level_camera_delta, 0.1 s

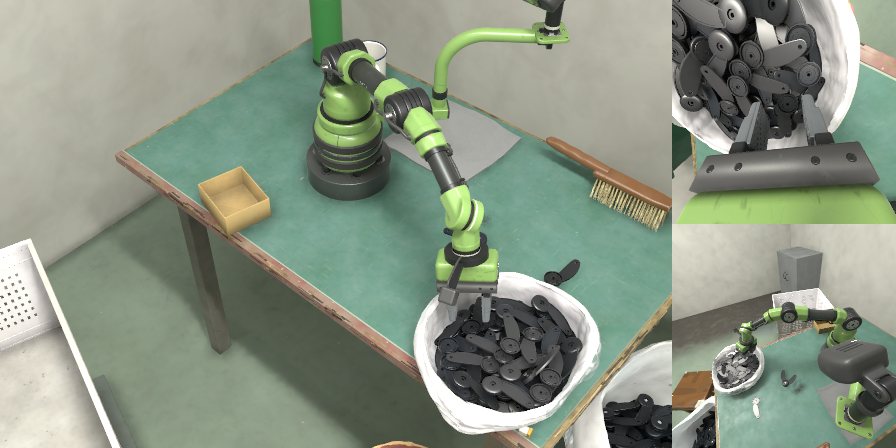R 180 1068 849, 9 96 -28, -97 15 18, 43. Camera 1165, -3 71 70, 100 4 0

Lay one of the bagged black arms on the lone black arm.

R501519499500500500500
